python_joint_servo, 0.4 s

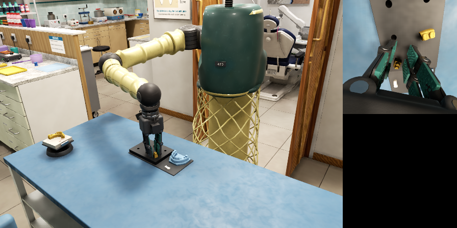R joints 81 34 94 89 82 89 7, 822 -113 41, 0 0 -100, -75 67 0, 24. Torso joints 682. Camera 1625 325 611, -83 -37 -42, -39 92 -4
arm.servo_j([1.416, 0.599, 1.648, 1.560, 1.439, 1.557, 0.116])
arm.gripper.move(0.024)
torso.move(0.682)

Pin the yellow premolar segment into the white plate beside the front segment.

arm.servo_j([1.415, 0.599, 1.647, 1.560, 1.439, 1.555, 0.115])
arm.gripper.move(0.010)
